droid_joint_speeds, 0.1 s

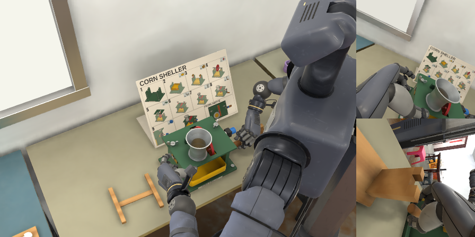R joints -34 44 -4 105 94 -63 -156, 239 -240 845, 49 41 -77, -64 77 0, 16, tips 15 26 124, 15 69 125, 6 44 74, -10 40 66, -21 39 60. L joints 10 64 -57 131 6 -14 106, 349 69 1041, -7 -86 -50, -100 9 -1, 54, tips 14 0 125, 15 -94 126, 6 -44 74, -10 -41 66, -21 -39 60. Torso joints 859. Base. Camera 65 708 2071, 27 -59 -76, -90 -43 1

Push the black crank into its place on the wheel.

[0.07, 0.00, -0.01, -0.07, 0.03, -0.04, -0.02, 0.83, 0.001, -0.005, -0.009, 0.000, 0.000, 0.000, 0.000, 0.000, 0.000, 0.000, 0.000, 0.000, 0.000, 0.000, 0.000, 0.00, 0.00, 0.00, 0.00, 0.00, 0.00, 0.00, 0.44, 0.000, 0.000, 0.000, 0.000, 0.000, 0.000, 0.000, 0.000, 0.000, 0.000, 0.000, 0.000, 0.000, 0.000, 0.000, 0.000, 0.000, 0.000, 0.00]
